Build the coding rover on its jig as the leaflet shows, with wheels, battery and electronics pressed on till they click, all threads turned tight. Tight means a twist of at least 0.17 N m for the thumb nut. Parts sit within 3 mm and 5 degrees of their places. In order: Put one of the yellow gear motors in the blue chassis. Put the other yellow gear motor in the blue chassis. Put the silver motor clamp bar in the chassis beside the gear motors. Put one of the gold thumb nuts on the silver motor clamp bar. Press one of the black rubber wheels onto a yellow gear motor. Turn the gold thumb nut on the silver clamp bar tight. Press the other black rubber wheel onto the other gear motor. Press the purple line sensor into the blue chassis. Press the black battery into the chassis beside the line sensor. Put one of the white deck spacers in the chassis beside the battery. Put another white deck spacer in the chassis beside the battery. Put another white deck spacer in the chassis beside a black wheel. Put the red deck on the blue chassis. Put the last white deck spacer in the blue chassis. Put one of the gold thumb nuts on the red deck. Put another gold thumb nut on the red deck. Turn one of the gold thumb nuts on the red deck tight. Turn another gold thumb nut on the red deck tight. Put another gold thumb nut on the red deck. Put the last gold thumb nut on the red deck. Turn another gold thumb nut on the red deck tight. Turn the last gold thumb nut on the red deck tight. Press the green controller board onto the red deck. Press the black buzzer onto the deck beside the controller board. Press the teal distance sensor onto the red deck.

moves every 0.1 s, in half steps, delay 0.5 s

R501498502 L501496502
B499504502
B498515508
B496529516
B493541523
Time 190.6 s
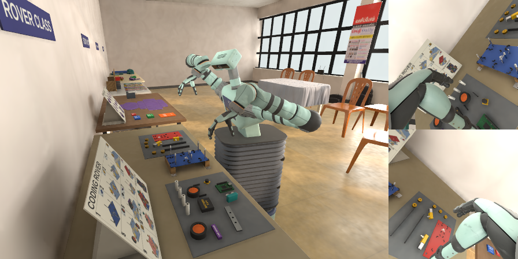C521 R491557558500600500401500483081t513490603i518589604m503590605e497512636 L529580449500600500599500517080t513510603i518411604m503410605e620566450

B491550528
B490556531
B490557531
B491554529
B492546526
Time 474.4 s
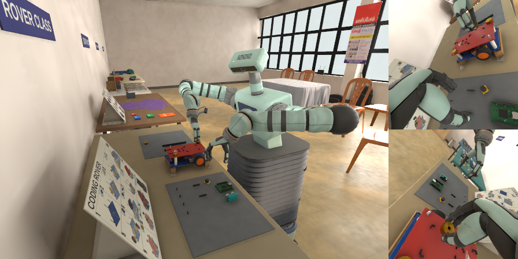C521 R508603489499600501509501400016t511525605i521553606m506553605e488547581 L524599432500600500591499458050t513492604i520430605m506429605e613547398

Rt502514496m500496498
hold
hold
hold
hold
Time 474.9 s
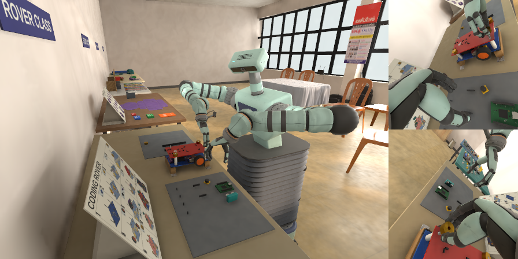C521 R514607486500600500509500400017t513524605i521554606m505552605e488549578 L524599432500600500591499458050t513492604i520430605m506429605e613547398

R499496504
hold
hold
R501498502
hold
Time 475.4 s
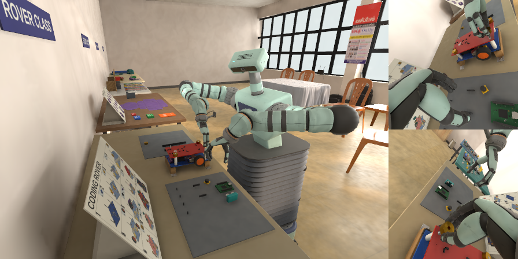C521 R514607486500600500509500400017t512524605i521554606m505553605e488549578 L524599432500600500591499458050t513492604i520430605m506429605e613547398

R501500504
R502508507498500500500
R503512505
R500508500
R499506498
R499504498
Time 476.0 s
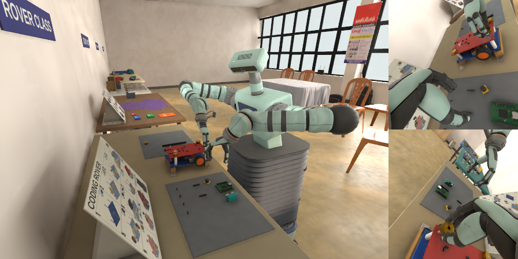C521 R513607487500600500509500400017t512524605i521554606m505553605e488550578 L524599432500600500591500458050t513492604i520430605m506429605e613547398

R500506500
R501508502
R501508504
hold
Rt501513497i498490497m500496499
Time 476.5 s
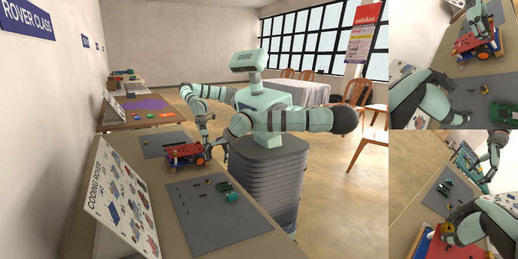C521 R513610486500600500509500400017t512524605i521554606m505553605e487552578 L524599432500600500591500458050t513492604i520430605m506429605e613547398

Rt501514496
Rt501513497
Rt501507498i499494498m500498499
Rt500501500i500499500m500500499
R501496502t500499500i500501500m500501500 L500494510500506500500t500494500i500505500m500505500
Rt500498500i500502500m500502500 L497486528500522500500
R501490502t500498500i500502500m500502500 L491484553500544500500i500505500m500505500
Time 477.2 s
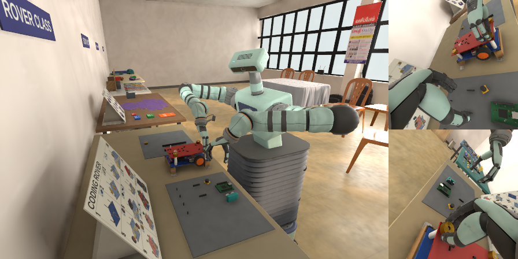C521 R513612486500600499509499400017t512524605i521554606m505553605e487553578 L524599432500600500591500458050t513492604i520430605m506429605e613547398

R501480502t500498500i500503500m500503500 L485490587500572500500t500499500i500502500
R496468507t500496500i500504500m500504500 L479494610500594500500t500496500i500502500m500502500e379552491
R484456515500502500500t500492499i499508499m500509500 L477496618500602500500t500499500m500502500
R467456527 L478498624502604500500t500498500
R441470547500504500500t501496499i499504499m500505500 L480498625502606500500t500493499i500504500m500504499
R418486564500508500500 L480508617500598500500t500498500i500501500m500501500
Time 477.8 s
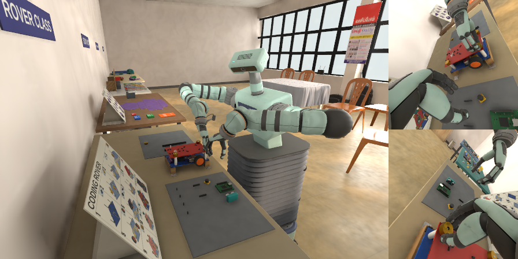C521 R513610486500600500509500400022t512522605i521557607m505556605e487552578 L522597444501600499571499430039t513486605i520435605m505435605e603552396

R406494572500508500500 L484526601500584500500t500501500i500501500
R401496575500508500500i500499500 L490538574500560500500t500503500
R401496575500508502500 L497536538500530502500t500502500
R404496573501508502500 L501524513501512502500
R404498571502508500500e514510543
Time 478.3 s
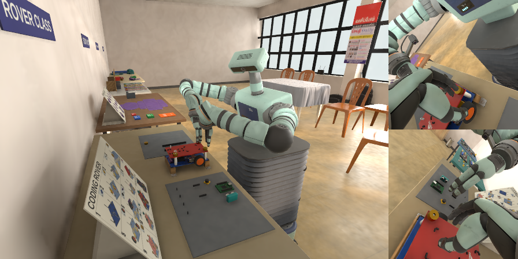C521 R500602496500600500505500400037t513515604i520564605m505564605e489549592 L515598476500600500480500402031t513481604i520438605m505438605e561565406

R402498571500510500500 L502500499
R400500572500510502500
R400508574501508502500
R402524573502508500500
R402542571502508500500
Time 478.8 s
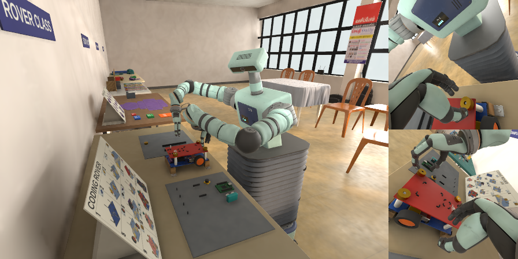C521 R472602517500600499498499400036t513515604i520563605m505564605e494552610 L514606486500600500451500413034t513484604i520437605m505437605e550571416

R402564571501508502500
R404574571501508502500e485550470
R408574566501508502500
R423562555501508502500
R450544537501506502500e486550447
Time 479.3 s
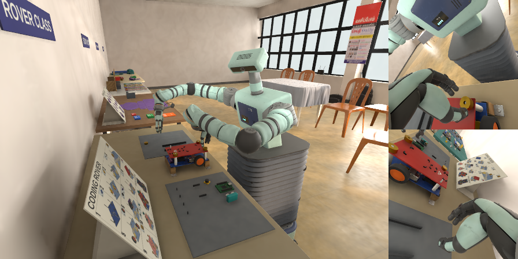C521 R444608538501600499490499401036t513515604i520563605m505564605e494560614 L514606487500600500452500412034t513484604i520437605m505437605e550572416

R475524519e492536459
R495508505
R502500499
hold
hold
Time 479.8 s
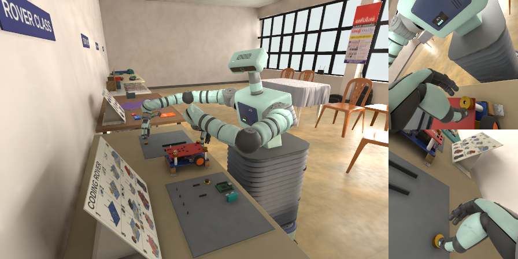C521 R421626555501600499483499401036t513515604i520563605m505564605e490573603 L513606486500600500452500412034t513484604i520437605m505437605e550571416

hold
hold
R507494496
R509494496 L503498497
hold
hold
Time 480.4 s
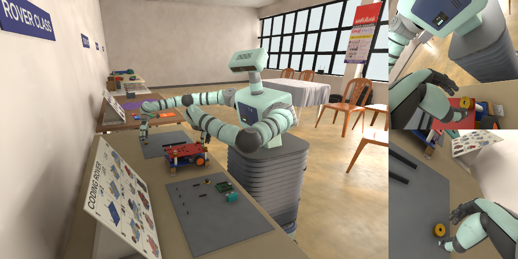C521 R419628556500600499483499401036t513515604i520563605m505564605e490575601 L514606486500600500452500412034t513484604i520437605m505437605e550571416

hold
L504496501
Re499520487
Re501532486
R504496499e500534484
Re500532482
Re501530480
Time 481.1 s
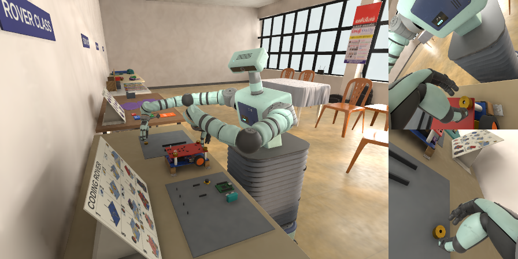C521 R420627555500600500483500401036t513515604i520563605m505564605e490575602 L514607486500600500452500412034t513484604i520437605m505437605e550571416

Re501528478
hold
hold
hold
R504502499500502500500
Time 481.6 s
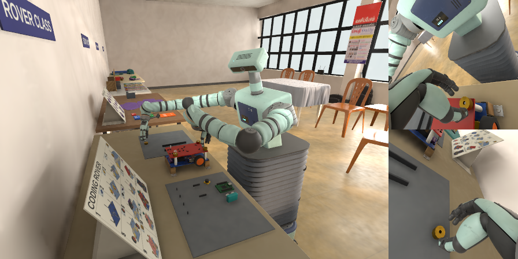C521 R420627555500600499483499401036t513515604i520563605m505564605e491583600 L514606486500600500452500412034t513484604i520437605m505437605e550571416

R506510499
R506520499
R504528499502500500500
R504524499
R504514499t500503500i500497500m500497500
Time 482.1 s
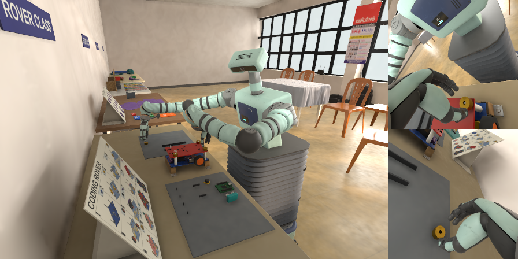C521 R420628555500600500482500402036t513515604i520563605m505564605e491586600 L514606486500600500452500412034t513484604i520437605m505437605e550571416

Rt500505500i500495500m500495500
Ri500495500
Rt500504500i500494500m500495500
Rt500504500i500495500m500495500
Ri500494500m500495500
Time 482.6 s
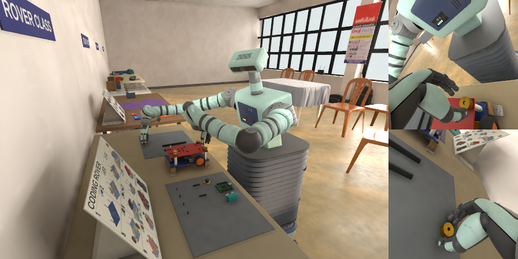C521 R420635555500600500482500402036t513515604i520563605m505564605e492588598 L514606486500600500452500412034t513484604i520437605m505437605e550571416

Rt500504500i500494500m500495500
Rt500504500i500494500m500495500
Rt500499500i500499499m500495500
Rt500504499i500497499m500499499
Rt501510497i499495498m500498498
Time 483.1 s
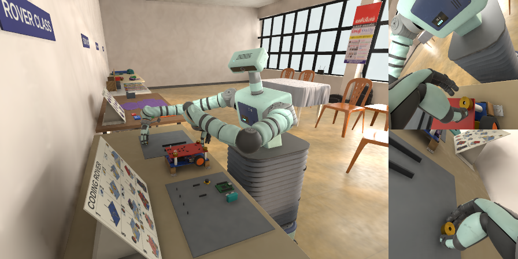C521 R420635555500600500482500402022t513521604i520555606m505556605e492589598 L514606486500600500452500412034t513484604i520437605m505437605e550571416

Rt501514496i499494498m500497497
Rt501511498m500497499
R504484499m500496499
R505470497t501510498i499493498
R511446490500494500500
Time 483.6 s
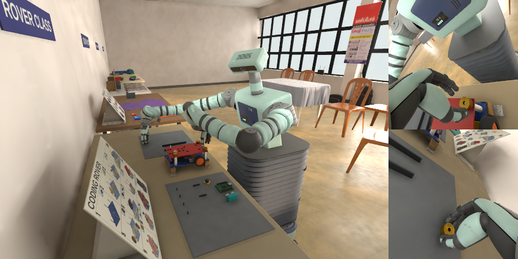C521 R420635555500600500482500402019t513521604i520553606m505553605e492589598 L514606486500600500452500412034t513484604i520437605m505437605e550571416

R522426479500486500500t501511497
R542416453500472500500 L502498499
R563412427498458500500t501512497i499493498m500495498
R575416411500448500500t501514496i499492498m500494498
R582422401500442500500
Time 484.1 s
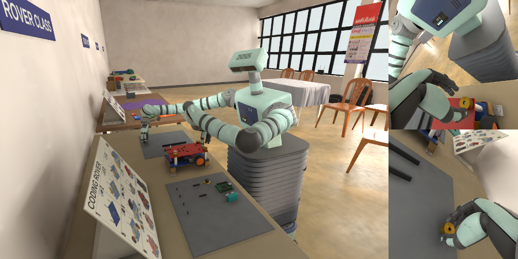C521 R421629554500600500484500401018t513523604i520553605m505553605e492586599 L514606486500600500452500412034t513484604i520437605m505437605e550571416

R585442397500440498500
R584464399499440498500t502513496
R584482399499440498500
R584492399500440500500
R583496403500442500500
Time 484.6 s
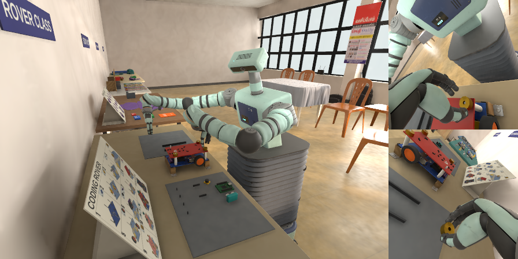C521 R437607534499600500524501403017t513523604i521553606m506553605e489579594 L514607486500600500452500412034t513484604i520437605m505437605e550571416

R578498410500446498500
R560504432499460498500
R539510458498474500500
R519516482
R507518496500496500500
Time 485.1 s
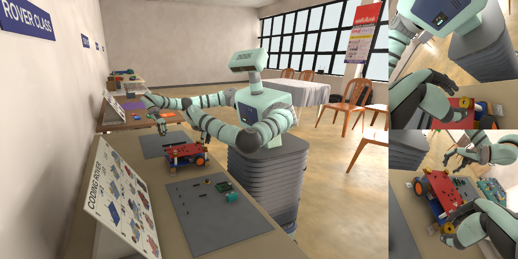C521 R459602506499600500573501432017t513523604i521553606m506553605e488576572 L514607486500600500452500412034t513484604i520437605m505437605e550571416

R503512503
hold
hold
hold
hold
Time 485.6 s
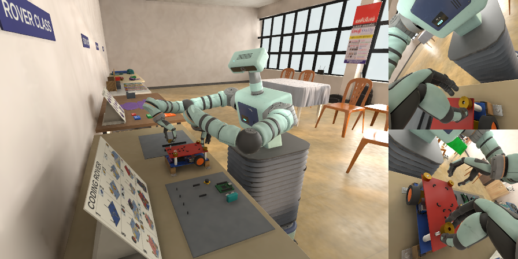C521 R468606495500600500587500450017t513523604i521553606m506553605e490577560 L514607486500600500452500412034t513484604i520437605m505437605e550571416

R501496502
R501496504
R501496504
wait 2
R501506504 L501508502498500500500
R501516506t503513496i498491497 L501518502t500496500i500502500m500502500
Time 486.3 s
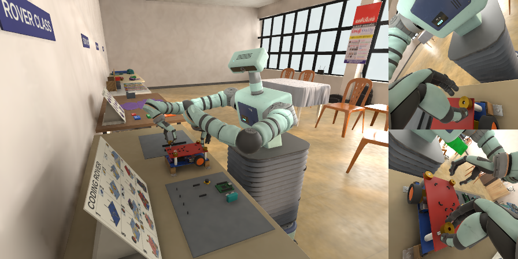C521 R468607495500600500587500450017t513523604i521553606m506553605e490577560 L514607486500600500452500412034t513484604i520437605m505437605e550571415

R503512503 L501522502t500498500
R504506499 L501520502t500497500
R505504497 L502510500t501493499i500504499m500504499
R504504499 Lt500499500i500501500m500501500
R504508501 L502498500t500494499i500503499m500503499
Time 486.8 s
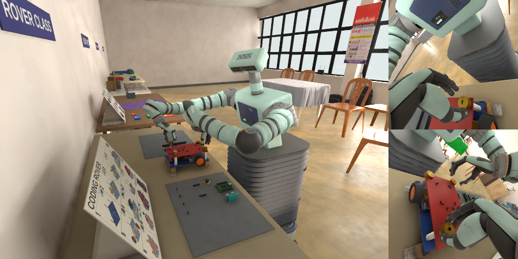C521 R468609496500600500587500450017t513523604i521553606m506553605e490578561 L514609486500600499452500412033t513484604i520438605m505438605e550573416

R501512502 Lt499502500i500500501m500500501
R501512502
Rt500514497i498493498m500498499 Lt500503501
hold
Lt500500501
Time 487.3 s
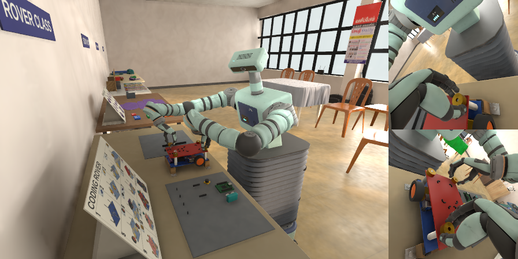C521 R468610495500600500587500450017t515522604i521552605m505551604e490579560 L514612486500600499452499412025t513479604i520441605m505441605e550575416

Lt500499500
hold
L500496502
hold
hold
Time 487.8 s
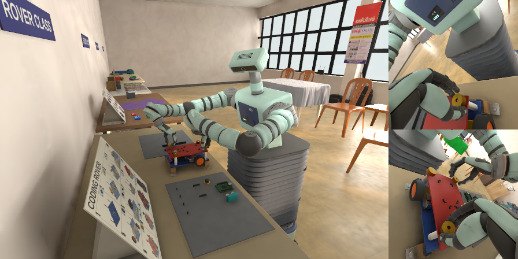C521 R468611495500600500587500450017t515522604i520552605m505551604e491580560 L514612486500600499452499412028t512481605i520441606m505441606e550575416

L501498502
hold
hold
hold
Rt501511497
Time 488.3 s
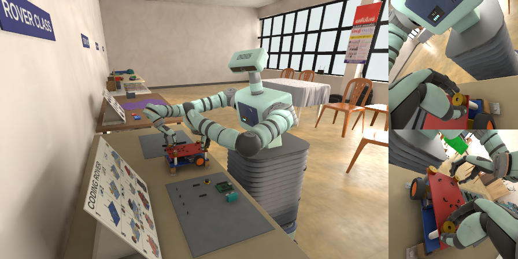C521 R468612495500600500587500450017t513523604i520553606m506552605e491580560 L514612486500600499452499412026t513480605i520441606m505441606e550575416

R503498503500526502500 L502496500500474500500
R501498504500570502500 L502496500500430500500
R501496504498598500500 L501496502500402500500
R503496505498608500500t501510497 L501496502500392500500
R503496505498610500500 L502496500500392500500
R501496502498610500500e503514556 L504498501500392500500
R503496503498608500500t502512497i499491497m499495498 L503498503500392502500
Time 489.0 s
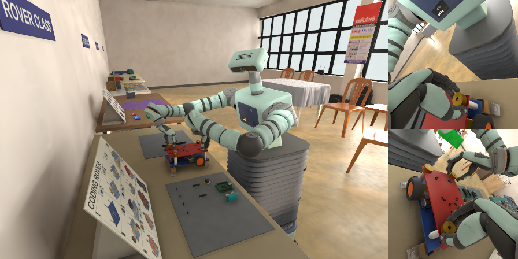C521 R468613495499600501572501430017t513523604i520553606m506553605e490584568 L513612486500600499475499403026t513480605i520441606m505441606e554575412

R503496503498608500500 L501496502501392502500
R503496503500610502500i499490497 L500496502502390500500t500498500i500502500m500502500
R503496503500610502500e494480466 L500496502500390500500
R504496501498610500500t501506499i499495499m500497499 L500496502500390502500t500495500i500506500m500506500
R504496501500610500500t500499500i499500500m501500500 L501498504498390501500t500495499i500504499m500503499
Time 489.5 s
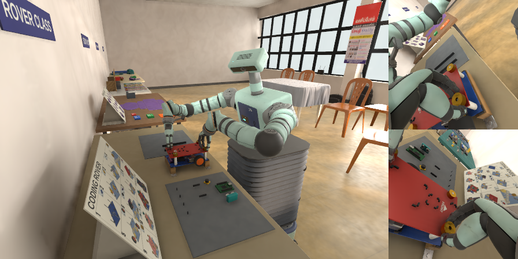C521 R468613495500600501476501403017t513524604i520554606m505553605e490589586 L514612486501600499571498429026t513480605i520441606m505441606e564567405

R504494501500558502500t500499500i499501500m500501500 L500496502498442501500t501490498i500506498m500505498
R504494501500470502500t500498500i500501500m500502500 L500496500498530500500t501487496i499506498m500507497
R504496501502412500500t500498500i500502500m500502500 L502496500498588500500t502486496
R502496499500394502500t500497500i500502500m500503500 L502498499498606500500i499504499
R502496500500390502500t500498500i500501499m500503500 L502498499500610500500t500487496
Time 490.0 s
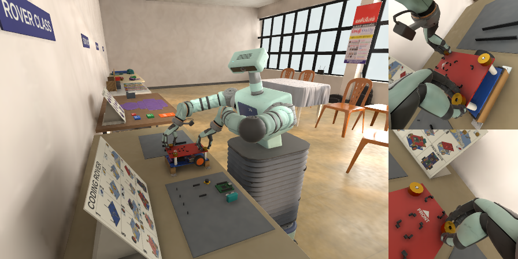C521 R468613495501600500404501473018t513523604i521554606m505554605e488581576 L514612486501600502596499526020t512477605i520446606m505444606e547556419

R501496502500390500500m500502499 L500496500502612500500i500505499
R501496502498392500500i500502500 L500496500501610502500
R500498502498392500500i500502500m500501500 L498496500501610502500t498488497
R500498500500390500500t500502500i499498500m500499500e500502442 L498496501502610500500
R500498500500390500500t501507499i499495499m500497500 L498496501502610499500
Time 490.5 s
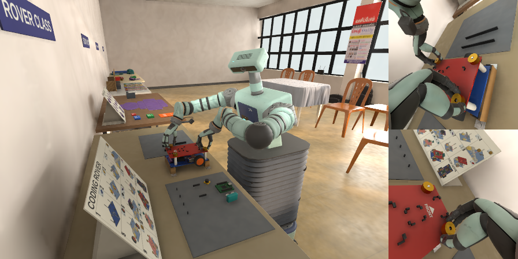C521 R469612495500600501444501417025t513520604i520558606m505557605e489587586 L514612486502600500591498459016t515475604i519447605m506446605e560566407

R502498500500390500500t500502500i500496499m500499500 L498496501502610499500t499494498i499502499m500503499
R504498501500392500500t500504501i500496500m500496501 L500496502502610500500t500500499i500501500m500501500
R504496501500442502500t499500500i500499500m501500500 L499496504502560500500t500501500i500499500m500499500
R502496500500530502500t500506498i499498499m500498499 L499496504500472500500t499502500i500499500m500498500
R503496503502590500500t500511496i499496498m500497498 L501494502498412500500t499502500i500498500m500497500
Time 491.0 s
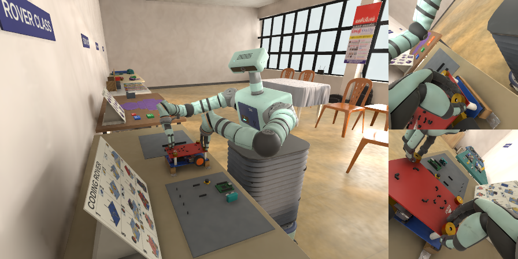C521 R468612495500600500544500410023t513522604i520557605m505558605e489587577 L514612486501600499510499400016t515475604i520448605m506445605e560571408

R505496503502606500500t500511497 L503494503500394500500t499502500i500498500m500497500
R504496501500608502500t502511497i499495499m500495498e504522569 L502496500500392500500t500503500i500498500
R502496500498610501500 L502498500500392500500e527476484
R502496500498608500500i499494499m500494498 L502498500501392502500t500501500i500498500
R502496500500608500500t502511497 L500496502501392502500t499500500i499498500
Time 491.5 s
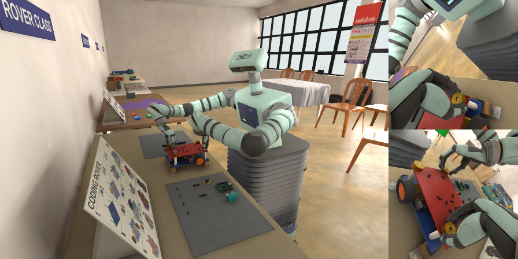C521 R468613495500600500555500417019t512524604i520554605m505556605e489586574 L513612486501600499496499400021t515478604i521445605m506443605e557572409

R501496502500608500500 L500496502500390500500t498497500i499501500m499501500
R501496502500608500500e494482464 L500496502500390500500t499493499i499504499m499504499
R501496502500610500500t501505499i500497499m500497499 L500496502500390502500t499495500i500505500m500505500
R501496502500610502500t499500500i500499500m500499500 L500498502498390501500t500499500i500501500m500501500
R501494502501560502500t499499500i500501500m500501500 L500496502498440501500t500496499i500502499m500501499
